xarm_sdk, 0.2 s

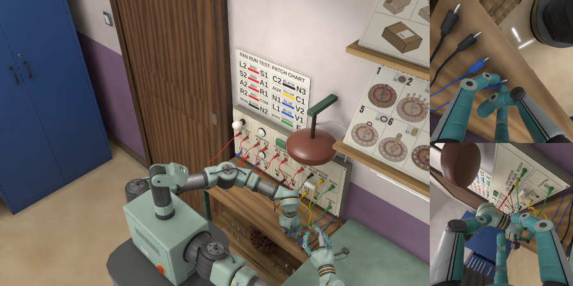R 484 -316 213, 60 78 15, 9 12 -99, 39, tips 0 -28 147, 24 14 147, -24 13 147. L 532 -157 19, 5 -1 -100, -98 20 -5, 19, tips 0 -28 100, 12 -5 145, -11 -5 145. Base. Camera -454 -900 1551, 49 60 -63, 74 -67 -7
right.set_servo_cartesian([483.9, -315.6, 213.3, -81.6, 0.1, -37.7])
right.set_gripper_position(236)
right.move_thumb(0.0, -27.7, 146.7)
right.move_index(24.3, 14.1, 146.9)
right.move_middle(-23.9, 13.5, 146.7)
left.set_servo_cartesian([531.6, -156.7, 18.9, -176.9, 0.1, -101.4])
left.set_gripper_position(116)
left.move_thumb(0.0, -27.9, 100.2)
left.move_index(12.0, -4.6, 145.4)
left.move_middle(-11.4, -4.8, 145.3)
base.move(0.0, 0.0, 0.0)

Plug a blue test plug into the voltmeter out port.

right.set_servo_cartesian([483.7, -315.5, 213.5, -81.6, 0.1, -37.7])
right.set_gripper_position(235)
right.move_thumb(0.0, -27.8, 146.7)
right.move_middle(-24.1, 13.6, 146.8)
left.set_servo_cartesian([527.9, -132.5, 48.3, -176.9, 0.1, -97.9])
left.set_gripper_position(25)
left.move_thumb(0.0, -26.9, 100.2)
left.move_index(6.7, -3.6, 143.2)
left.move_middle(-5.4, -5.2, 142.8)
base.move(0.1, 0.0, 0.0)
